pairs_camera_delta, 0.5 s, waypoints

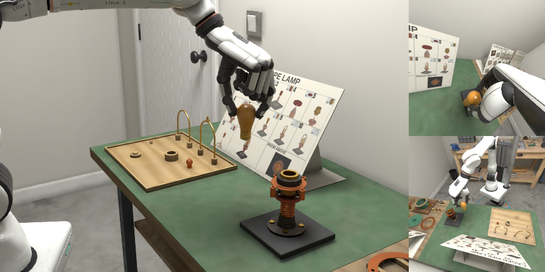R 96 -60 1025, 0 93 36, 97 9 -24, 23, tips 21 36 176, 22 97 178, 9 64 90, -14 60 80, -31 60 72. Camera 554, -1 -94 -35

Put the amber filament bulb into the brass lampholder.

position x=+71 y=+26 z=-98 rotation rx=-0.3 ry=+11.4 rz=+3.7 grip=-15 thumb thumb_x=+1 thumb_y=+8 thumb_z=-2 index index_x=+1 index_y=-10 index_z=-2 middle middle_x=+0 middle_y=-1 middle_z=+0 ring ring_x=+0 ring_y=+0 ring_z=+0 little little_x=+1 little_y=+0 little_z=+0
